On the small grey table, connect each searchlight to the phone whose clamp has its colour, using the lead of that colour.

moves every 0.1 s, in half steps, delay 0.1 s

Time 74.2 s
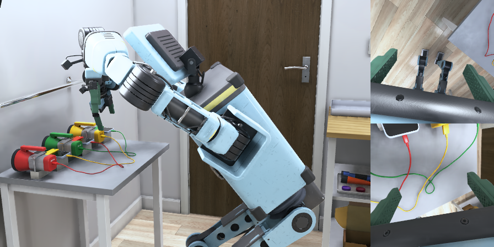C514 R415619736513592537528461587110e459575771 L427580615501600500489500599110e469553557

done
